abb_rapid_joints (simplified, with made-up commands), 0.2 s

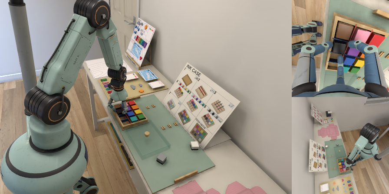R joints -29 29 127 -10 14 54, 327 200 51, 4 4 -100, 97 -26 3, 46, tips 0 -31 146, 27 15 146, -27 16 146. Torso joints 290. Base. Camera 12 -705 836, 38 71 -59, 90 -44 4
MoveAbsJ [-29.2,29.3,127.5,-10.3,14.1,53.6], v10, fine, tool0;
g_MoveTo 45.9;
Set_thumb [0.0,-30.8,145.9];
Set_index [27.2,15.2,146.5];
Set_middle [-26.7,15.8,145.9];
Set_torso [290.3];
Set_base [0.0,0.0,0.0];

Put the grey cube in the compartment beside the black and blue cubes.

MoveAbsJ [-27.8,26.3,128.5,-8.5,15.9,51.1], v100, fine, tool0;
g_MoveTo 50.7;
Set_thumb [0.0,-33.3,146.4];
Set_index [28.3,16.3,146.4];
Set_middle [-28.7,16.8,146.4];
Set_base [-0.2,-0.1,0.0];
